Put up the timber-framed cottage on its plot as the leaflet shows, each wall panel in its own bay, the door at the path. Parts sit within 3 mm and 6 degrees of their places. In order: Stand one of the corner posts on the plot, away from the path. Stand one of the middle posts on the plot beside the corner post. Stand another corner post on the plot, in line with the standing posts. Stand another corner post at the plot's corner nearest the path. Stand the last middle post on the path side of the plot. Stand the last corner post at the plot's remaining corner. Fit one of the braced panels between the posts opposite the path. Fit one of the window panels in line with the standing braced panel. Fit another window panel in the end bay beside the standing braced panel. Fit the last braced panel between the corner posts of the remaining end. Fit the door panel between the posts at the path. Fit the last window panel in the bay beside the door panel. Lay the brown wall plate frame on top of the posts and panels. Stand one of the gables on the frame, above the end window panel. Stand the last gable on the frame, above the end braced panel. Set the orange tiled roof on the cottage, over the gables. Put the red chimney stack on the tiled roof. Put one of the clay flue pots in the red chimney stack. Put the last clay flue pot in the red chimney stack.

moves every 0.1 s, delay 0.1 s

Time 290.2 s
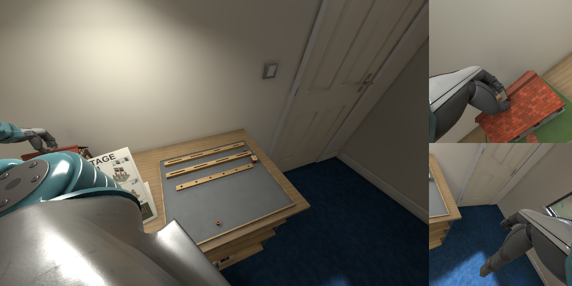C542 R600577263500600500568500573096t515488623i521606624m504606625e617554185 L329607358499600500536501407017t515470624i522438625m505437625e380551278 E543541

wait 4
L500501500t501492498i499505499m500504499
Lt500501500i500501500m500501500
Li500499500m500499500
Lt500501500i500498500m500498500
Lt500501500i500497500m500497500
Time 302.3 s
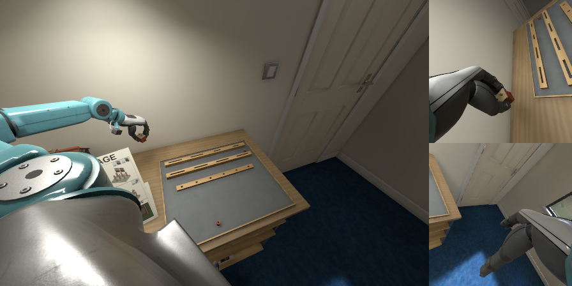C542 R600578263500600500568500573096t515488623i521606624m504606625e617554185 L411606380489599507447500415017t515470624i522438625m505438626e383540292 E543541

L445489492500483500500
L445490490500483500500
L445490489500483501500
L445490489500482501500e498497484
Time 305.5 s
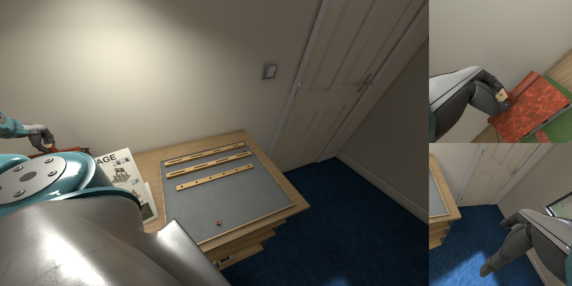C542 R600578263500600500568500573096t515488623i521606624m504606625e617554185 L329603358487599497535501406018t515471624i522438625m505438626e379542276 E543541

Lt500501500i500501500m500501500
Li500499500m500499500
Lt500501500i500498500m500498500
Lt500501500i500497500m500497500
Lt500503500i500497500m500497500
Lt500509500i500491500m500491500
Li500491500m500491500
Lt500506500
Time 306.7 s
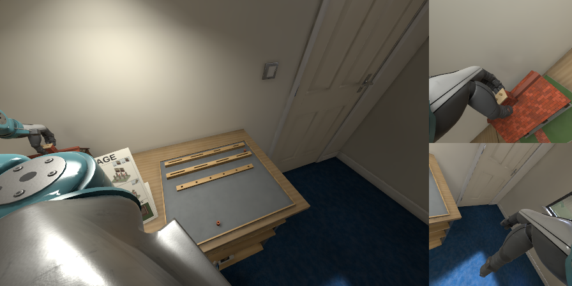C542 R600578263500600500568500573096t515488623i521606624m504606625e617554185 L329603358487599497535501406040t515481624i521426625m504426626e379542276 E543541

L500485500
L500478500
L500475500
L501481500
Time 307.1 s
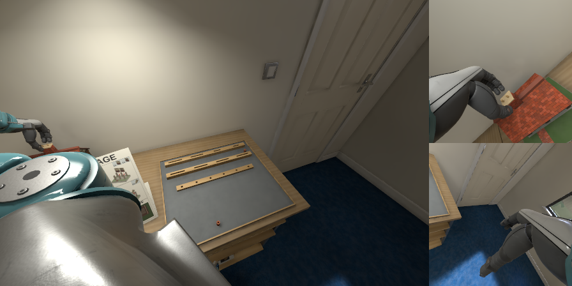C542 R600578263500600500568500573096t515488623i521606624m504606625e617554185 L329596358487599497535501406040t515481624i521426625m504426626e379539276 E543541

L501491500
hold
hold
hold
B508496498
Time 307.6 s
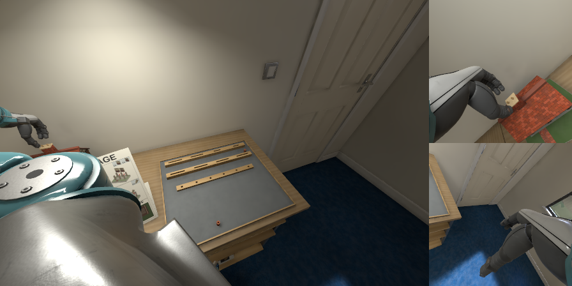C542 R600578263500600500568500573096t515488623i521606624m504606625e617554185 L329592358487599497535501406040t515481624i521426625m504426626e379537275 E543541

B520491495
B526488493
B522490494
L499500500 B511495497
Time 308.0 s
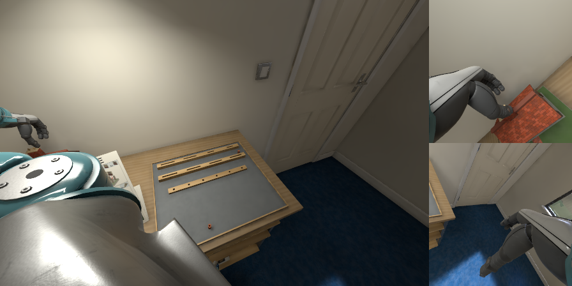C542 R600578263500600500568500573096t515488623i521606624m504606625e615554184 L329592358487599497535501406040t515481624i521426625m504426626e377537274 E543541

hold
hold
hold
hold
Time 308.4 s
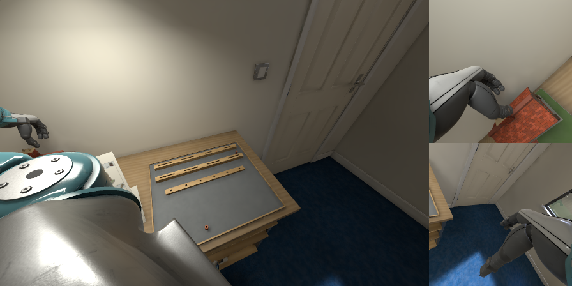C542 R600577263500600500568500573096t515488623i521606624m504606625e618554185 L329593358487599497535501406040t515481624i521426625m504426626e380537276 E543541

hold
hold
hold
hold
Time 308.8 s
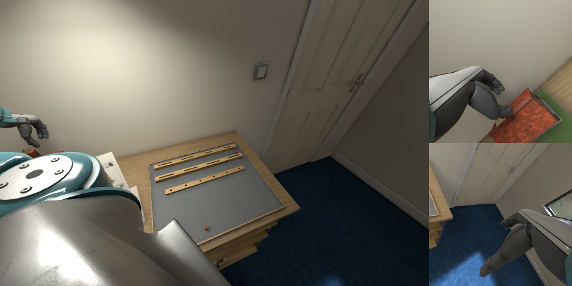C542 R600578263500600500568500573096t515488623i521606624m504606625e617554185 L329592358487599497535501406040t515481624i521426625m504426626e379537276 E543541

hold
hold
Lt500501500i500498500
Lt500508502i501489502m500494501
Lt500520501i502480501m501483501
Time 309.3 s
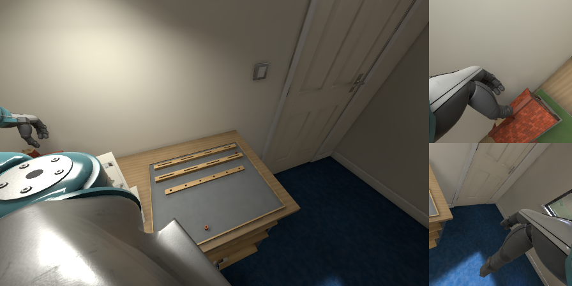C542 R600578263500600500568500573096t515488623i521606624m504606625e617554185 L329592358487599497535501406040t515481624i521426625m504426626e379537275 E543541

Lt500527499i503473499m501474500
Lt501524497i502481498m502474499
Li501487497
hold
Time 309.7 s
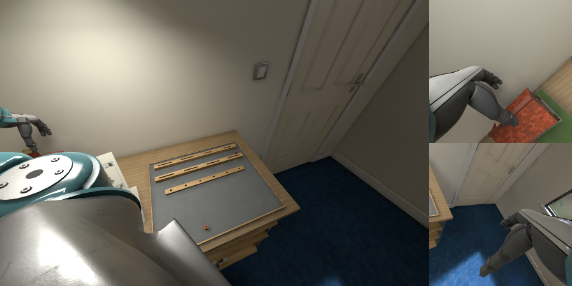C542 R600578263500600500568500573096t515488623i521606624m504606625e617554185 L329592358487599497535501406090t515506625i523399626m505402627e379537275 E543541

hold
hold
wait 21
L509500504500501500500t499492501i500502500m500502499
L519501508500502500500t499487501i500507500m500508499
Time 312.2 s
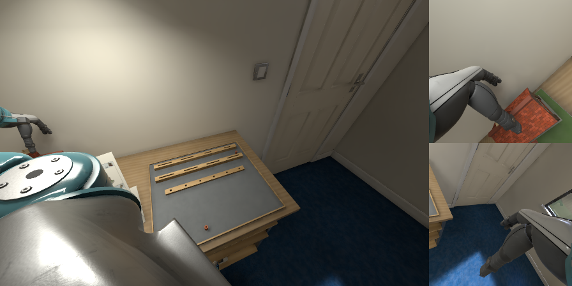C542 R600578263500600500568500573096t515488623i521606624m504606625e617554185 L329592358487599497535501406096t516512623i523397625m506394626e379537275 E543541

L533504513500503500500t499484501i500510500m500511500
L544507517500504500500t500487500m500513500
L551509519500506499500t500487500i501508499m500513500
L552510519500507499500t500486500i501511500m500512500
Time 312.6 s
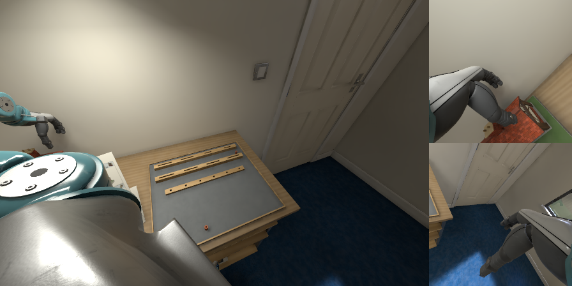C542 R600578263500600500568500573096t515488623i521606624m504606625e617554185 L342594363487599497531501405076t515497624i523407626m506405625e380534275 E543541

L552510518500508499500t500485500i500512500m500512500
L553510517500509499500t500487500i500512500m500512500
L553510517500510499500t500490500i500512500m500512500
L553511516500511499500t500492500i500512500m500512500
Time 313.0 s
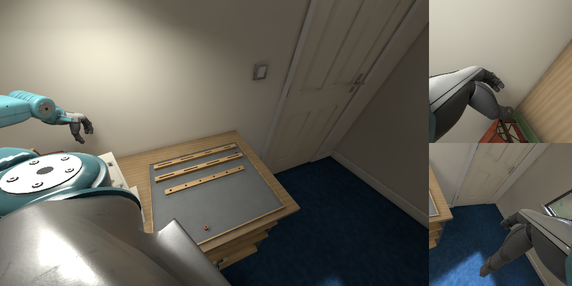C542 R600578263500600500568500573096t515488623i521606624m504606625e617554185 L364598371487599499519501402046t515481624i524420626m506420625e380531278 E543541

L553511515500512499500t500499500i500508500m500510500e502505516
L553511514501512499500t500498500i500506500m500505500e502508516
L553511514501512499500t500501500i500501500m500500499e503508518
L554511514500512499500t501495499i500503499m500501499
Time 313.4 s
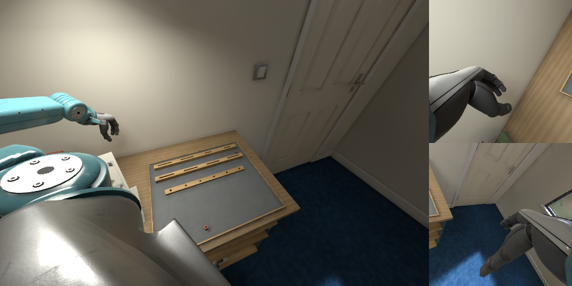C542 R600578263500600500568500573096t515488623i521606624m504606625e617554185 L387603377488599501503501400028t515475624i524431626m506432625e381533285 E543541

L554511513500513499500t500501500i500501500m500500501
L554511512500514498500t500496499i500503499m500503500
L553512511500514498500t500493498i499505499m500504499
L553512511500513499500t500499500i500501500m500501500
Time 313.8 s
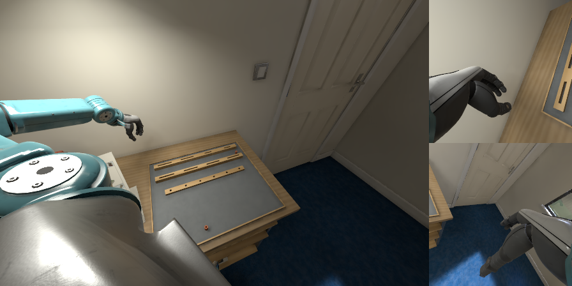C542 R600578263500600500568500573096t515488623i521606624m504606625e617554185 L411608383490599503484502401025t515473624i524434625m506432625e384535295 E543541

L554512510500513499500t500497500i500501500m500501500
L554512510500514499500t500503501i500498501m500499501
L554512509500514498500t500503501i500498501
L553512509501514498500t500503501
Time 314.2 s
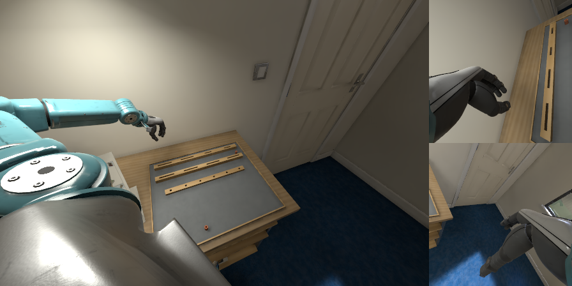C542 R600578263500600500568500573096t515488623i521606624m504606625e617554185 L434613388493600505464502407020t515470624i524436625m506434625e390538308 E543541

L554512509501514498500i500499500
L554512508500514499500
L554512508500514499500
L554513507500513498500
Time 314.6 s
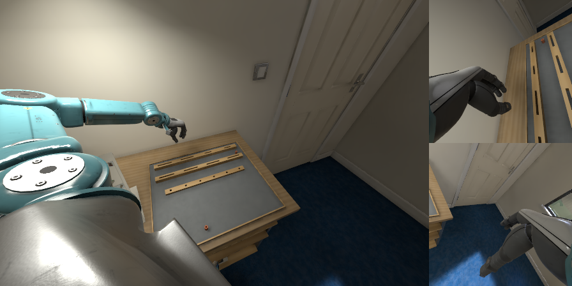C542 R600578263500600500568500573096t515488623i521606624m504606625e617554185 L457618391496600506446503416024t515473624i524434625m506434625e399542320 E543541

L554513507500512498500
L554513507500512498500
L553513506500512498500e538510524
L553514506500512498500
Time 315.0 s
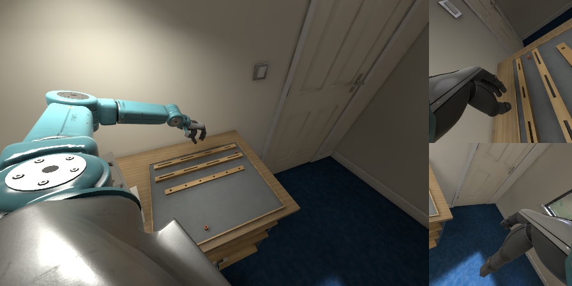C542 R600578263500600500568500573096t515488623i521606624m504606625e617554185 L480624394499600506431504428024t515473624i524434625m506434625e413548332 E543541

L554513506500511498500
L553516505499510499500
L553516505500510499500
L553516505500509498500
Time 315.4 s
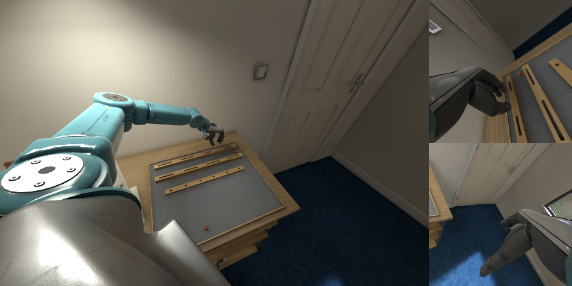C542 R600578263500600500568500573096t515488623i521606624m504606625e617554185 L503630397502600505420505440024t515473625i524434625m506434625e431553340 E543541

L552518505500508498500
L547520505500507498500
L531521503500504499500
L514520501
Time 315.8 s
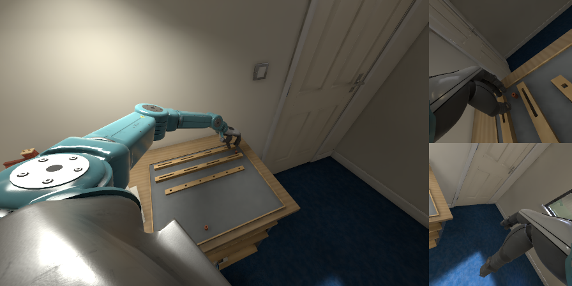C542 R600578263500600500568500573096t515488623i521606624m504606625e617554185 L526638399506600503413507451024t515473625i524434625m506434625e453563342 E543541

L504512501
hold
hold
hold
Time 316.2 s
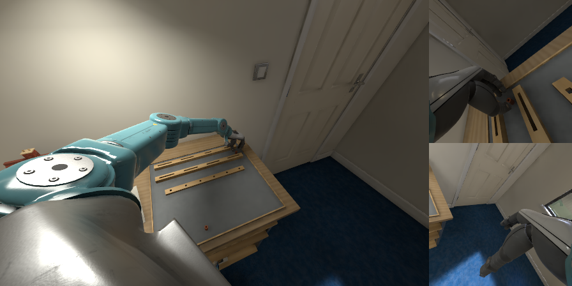C542 R600578263500600500568500573096t515488623i521606624m504606625e617554185 L530643399506600503413507452024t515473625i524434625m506434625e460568340 E543541

hold
L500506501
L501512501
L501515501
L500513501
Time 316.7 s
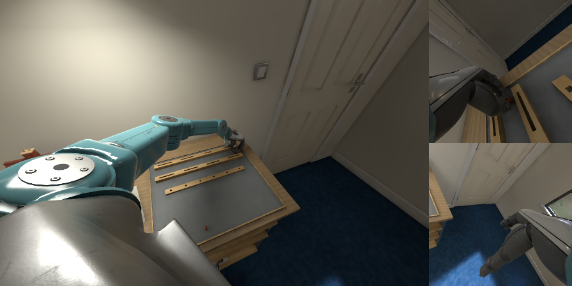C542 R600578263500600500568500573096t515488623i521606624m504606625e617554185 L530646399506600504413507451024t515473625i524434625m506434625e462570339 E543541

L499509500
hold
hold
Lt500496500i500503500m500503500
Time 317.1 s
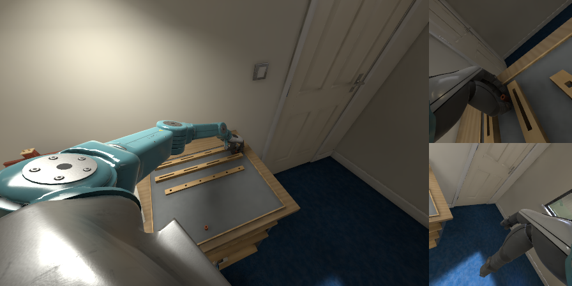C542 R600578263500600500568500573096t515488623i521606624m504606625e617554185 L530649399506600504413507451024t515473624i524434625m506434625e465573337 E543541

Lt500494500i500505500m500505500
hold
Lt500495500i500505500m500505500
Lt500495500i500505500m500505500
Lt500495500i500505500m500505500
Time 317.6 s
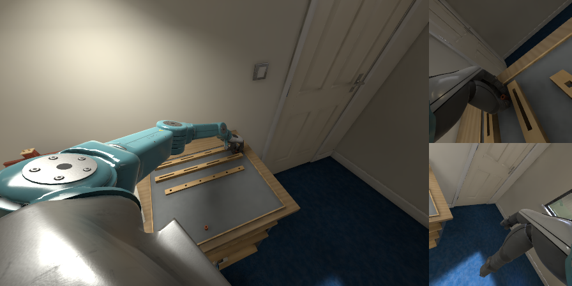C542 R600578263500600500568500573096t515488623i521606624m504606625e617554185 L530649399506600504413507451013t515467625i524439625m506439625e465573337 E543541

Lt500495500i500505500m500505500
Lt500500499i500501500m500505500
Lm500505500
Lt500495499i499504499m500501499
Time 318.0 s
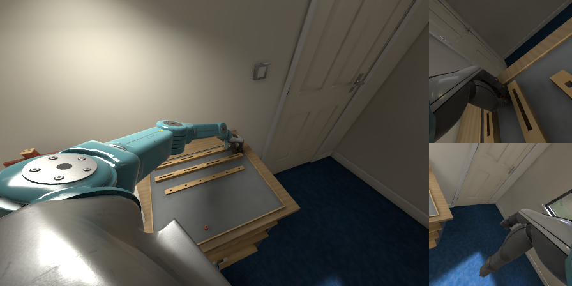C542 R600578263500600500568500573096t515488623i521606624m504606625e617554185 L530649399506600504413507451006t515464625i524442626m506444626e465573337 E543541

Lt501490498i499505499m500501499
Lm500500499
L500499500i499505498
L500495500t501491497m500503498
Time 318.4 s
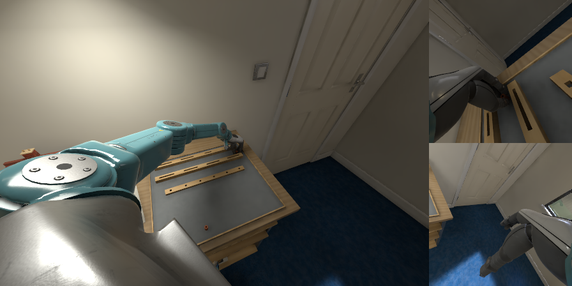C542 R600578263500600500568500573096t515488623i521606624m504606625e617554185 L530649399506600504413507451004t515463625i524442626m506445625e465573337 E543541

L500489501i499506497
L500482501i499506498
L498477500e485481509
L482476499i498507498e470477510
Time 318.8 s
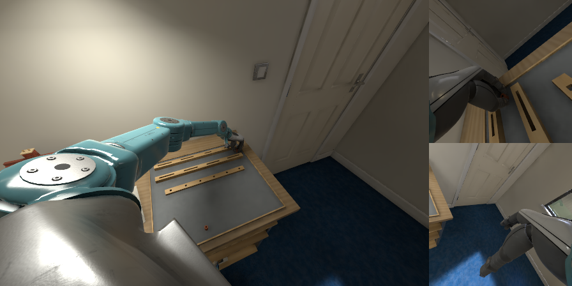C542 R600578263500600500568500573096t515488623i521606624m504606625e617554185 L530645400506600504413507451003t515462624i524442626m507446625e462570339 E543541

L465477498
L453479498499499499500t501490497i498508497
L449481497m499503499
L448482497499498500500t502490497
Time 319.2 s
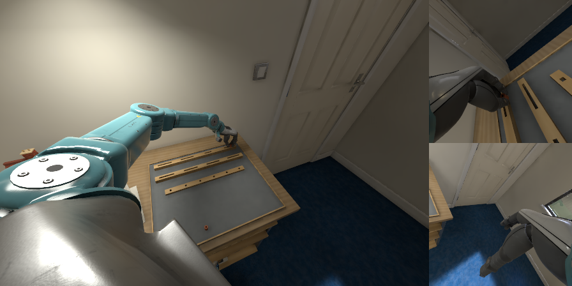C542 R600578263500600500568500573096t515488623i521606624m504606625e617554185 L517635399506600504413507451003t515462624i524442626m507446625e445560342 E543541

L447483497499497500500
L446484497500496500500
L446485496500496500500
L447485496499495500500
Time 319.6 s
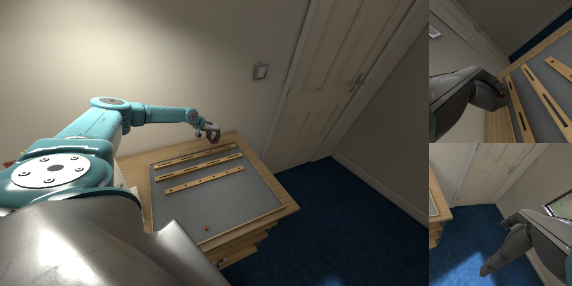C542 R600578263500600500568500573096t515488623i521606624m504606625e617554185 L494628398506600504415507447002t515462624i524443626m506446624e424554337 E543541

L447485496499494500500
L447486495499494500500
L447486495499493500500
L447486494500493500500
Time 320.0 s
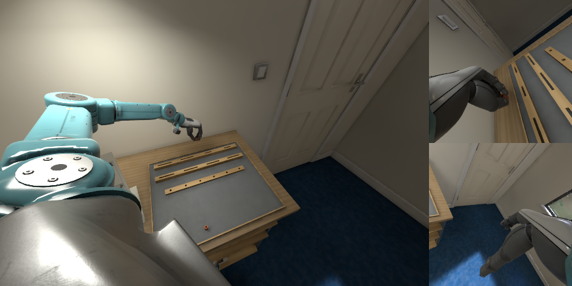C542 R600578263500600500568500573096t515488623i521606624m504606625e617554185 L471621396506600504420507440002t515462624i524443626m506447624e408547329 E543541

L447486494500492500500
L446487493499491500500e475486474
L446487492499491500500e477489472
L447487492500491500500
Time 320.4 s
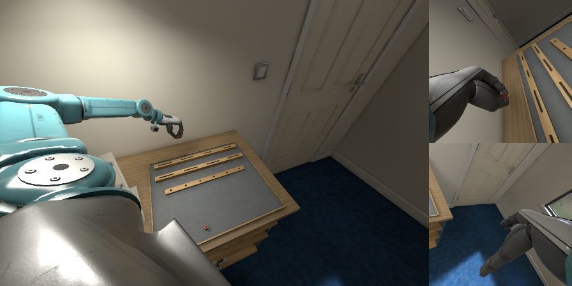C542 R600578263500600500568500573096t515488623i521606624m504606625e617554185 L448615393506600505428507431002t515462624i524443626m506447624e397540318 E543541

L447487491500490500500
L447487491499489500500
L447487490499489501500
L447488489500489501500
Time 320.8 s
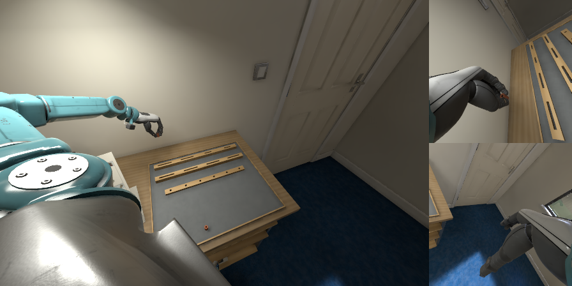C542 R600578263500600500568500573096t515488623i521606624m504606625e617554185 L426610389505600505439507421002t515462624i524443626m506447624e389536306 E543541

L447488488500488500500
L448487488500488500500
L448487488500488500500
L448488486500487500500
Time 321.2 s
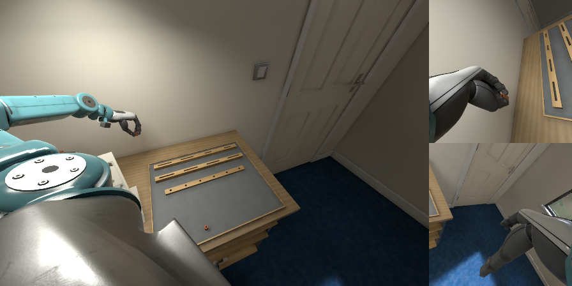C542 R600578263500600500568500573096t515488623i521606624m504606625e617554185 L403604385504600506454507412002t515462624i524443626m506447624e384533295 E543541

L448489485500486500500
L448489484499486500500
L448488484499486500500
L449488483500486501500
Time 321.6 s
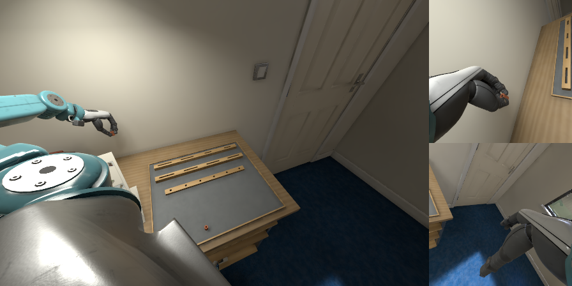C542 R600578263500600500568500573096t515488623i521606624m504606625e617554185 L381599378503600506472507404002t515462624i524443626m506447624e381532286 E543541

L449489482500486501500
L449489481500485500500
L450489481500485500500i498509497m501501499
L450490479500485501500e499496494
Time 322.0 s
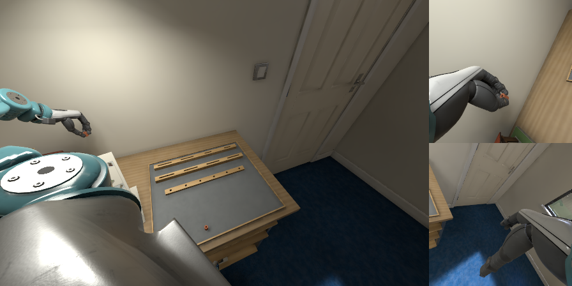C542 R600578263500600500568500573096t515488623i521606624m504606625e617554185 L358594371502600507493507400002t515462624i524443626m506447624e380531280 E543541

L450491478500485501500e500496496
L450491477500484500500
L451492476500484500500
L452494476500485501500
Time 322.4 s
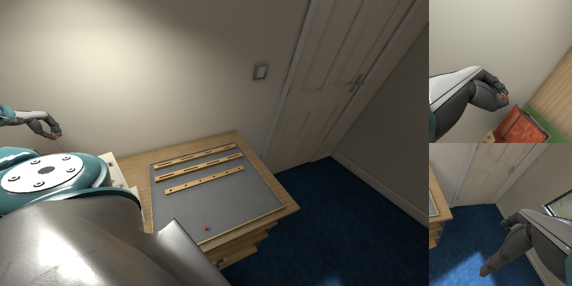C542 R600578263500600500568500573096t515488623i521606624m504606625e617554185 L337590361500600507516507401003t515462624i524443626m507446624e380531278 E543541

L456498477500486501500
L471506485499490500500
L487512494
L496510499500499501500
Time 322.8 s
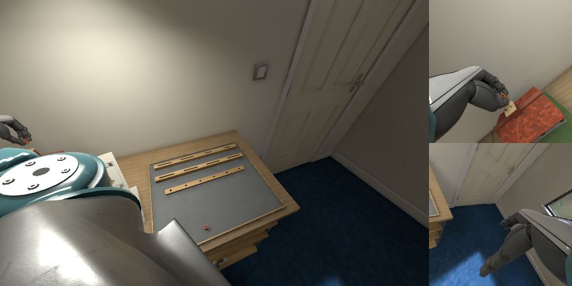C542 R600578263500600500568500573096t515488623i521606624m504606625e617554185 L319590352499600507534507406003t515462624i524443626m507446624e380535280 E543541

hold
hold
hold
hold
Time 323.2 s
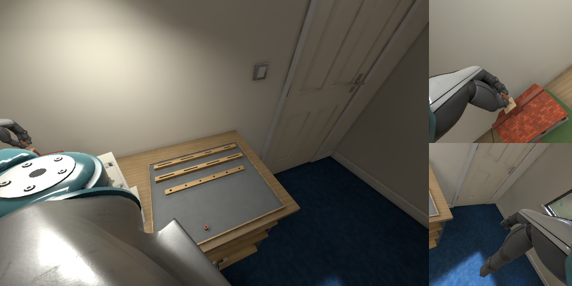C542 R600578263500600500568500573096t515488623i521606624m504606625e617554185 L318592352498600507535507407003t515462624i524443626m507446624e380537280 E543541

L500498500
L500495500
L500494500
L500495500
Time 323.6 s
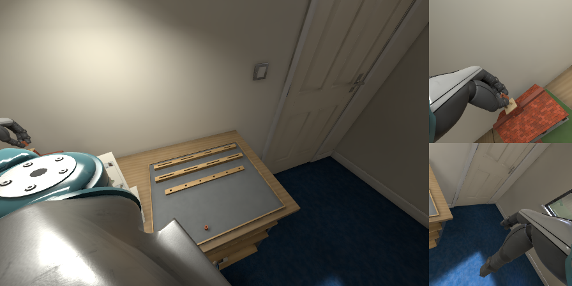C542 R600578263500600500568500573096t515488623i521606624m504606625e617554185 L318591352498600507535507407003t515462624i524443626m507446624e380536280 E543541

L500497499
hold
L500499500
hold
hold
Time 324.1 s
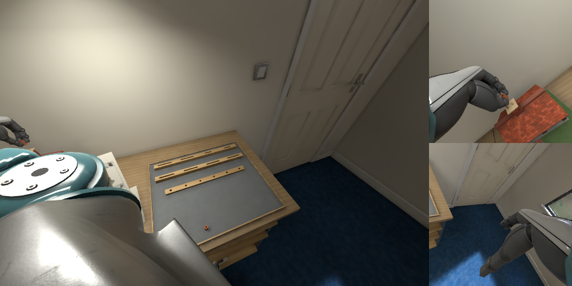C542 R600578263500600500568500573096t515488623i521606624m504606625e617554185 L318590352498600507535507407003t515462624i524443626m507446624e380535280 E543541

hold
L500500500501500499500
L501500500502500498500
L501500500503499497500
L501500499503499497500
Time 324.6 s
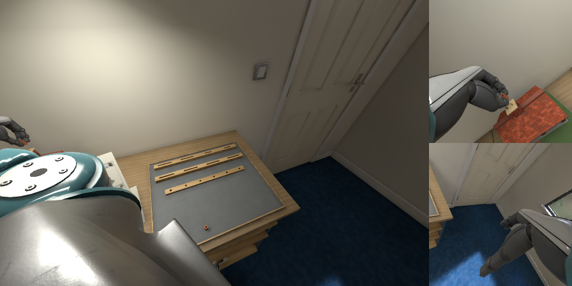C542 R600578263500600500568500573096t515488623i521606624m504606625e617554185 L319590352500600509535508407003t515462624i524443626m507446624e380536280 E543541

L501500499503500497500
L501500499503500496500t503490497m500501501
L501500500503500496500
L500500500503500497500
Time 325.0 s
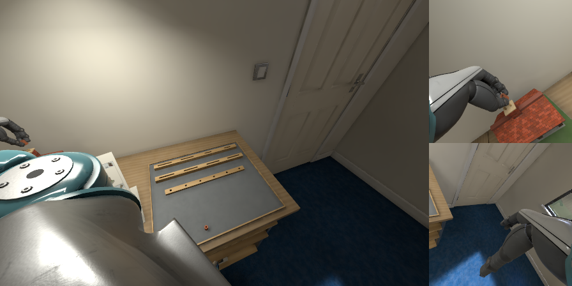C542 R600578263500600500568500573096t515488623i521606624m504606625e617554185 L319589351505599513537511408003t515462624i524443626m507446625e380538279 E543541

L501500499503500497500
L501500499503500497500
L501500499504500497500
L501500500503499497500
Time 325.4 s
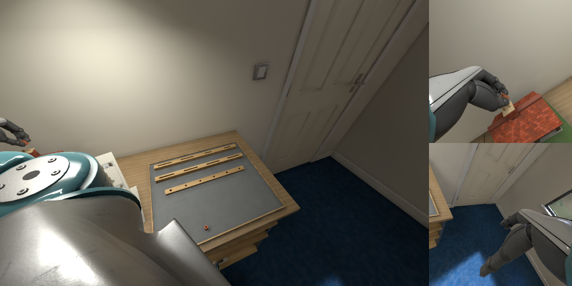C542 R600578263500600500568500573096t515488623i521606624m504606625e617554185 L320589351509598518537513408003t516462624i524443626m507446626e380540279 E543541

L500503500502499498500
L500505500501500499500
L500504500
hold
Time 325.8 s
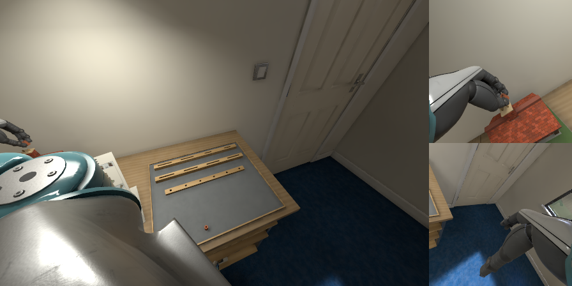C542 R600578263500600500568500573096t515488623i521606624m504606625e617554185 L320591351512597521538515409003t516462624i524443626m507446626e379542279 E543541

Lt502490497m500502499
hold
hold
L500497500
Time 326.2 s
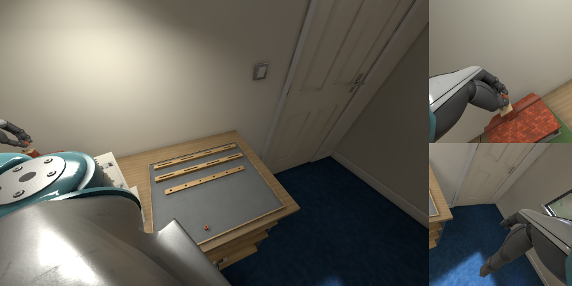C542 R600578263500600500568500573096t515488623i521606624m504606625e617554185 L320591352512597521538515409002t516462624i524443626m507446625e380542279 E543541

L500494500
L500492500
L500492500
hold
